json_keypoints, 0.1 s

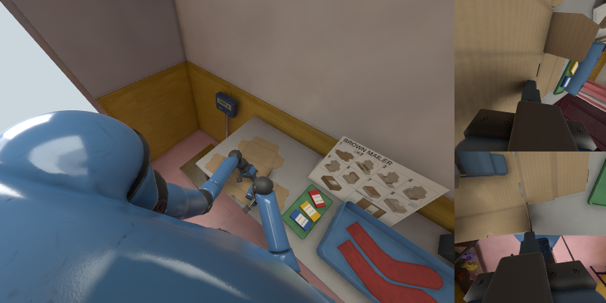R 352 34 79, 0 0 -100, -2 -100 0, 0. L 491 67 16, -1 -72 -69, -2 -69 72, 0. Base. Camera 87 36 857, 49 29 -82, 51 -86 0
{"right": {"points": [352.2, 33.6, 199.0, 352.0, 43.8, 79.1, 351.7, 23.8, 79.0]}, "left": {"points": [492.8, 153.4, 98.5, 491.3, 59.7, 22.8, 491.7, 73.6, 8.3]}, "base": [0.0, 0.0, 0.000]}

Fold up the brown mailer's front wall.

{"right": {"points": [383.7, 34.5, 206.3, 384.0, 44.7, 86.3, 383.7, 24.7, 86.3]}, "left": {"points": [493.4, 152.6, 90.7, 491.4, 60.5, 13.1, 491.6, 74.6, -1.0]}, "base": [0.1, -0.1, 0.000]}
